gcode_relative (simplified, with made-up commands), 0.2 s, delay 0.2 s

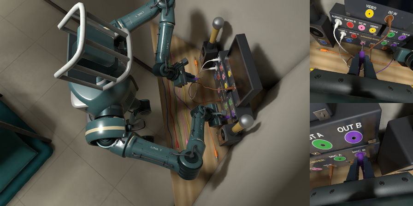R 584 -126 894, 74 1 -67, 2 -100 1, 13. L 437 64 1009, 76 2 -65, 2 -100 -1, 13. Base. Camera 247 -410 1981, -1 35 -94, 99 -10 -5

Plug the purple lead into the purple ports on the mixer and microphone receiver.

T1 G91 G1 X-0.4 Y-0.8 Z0.9 A0.0 B0.0 C0.0 S28.5
T2 G91 G1 X0.0 Y0.0 Z0.0 A0.0 B0.0 C0.0 S0.4
